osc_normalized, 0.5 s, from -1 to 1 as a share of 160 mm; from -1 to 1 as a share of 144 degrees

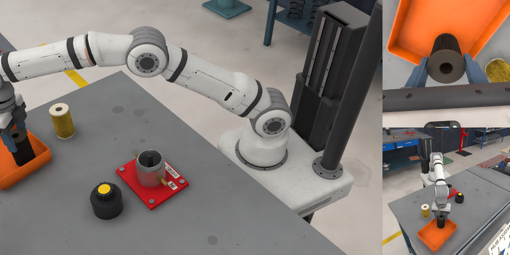R 722 -243 89, 0 -1 -100, -56 -83 0, 56. Base. Camera 641 642 846, -33 -65 -69, -89 46 0

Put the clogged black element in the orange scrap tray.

[0.002, 0.000, -0.006, 0.000, 0.000, 0.000, -0.23, 0.000, 0.000, 0.000]
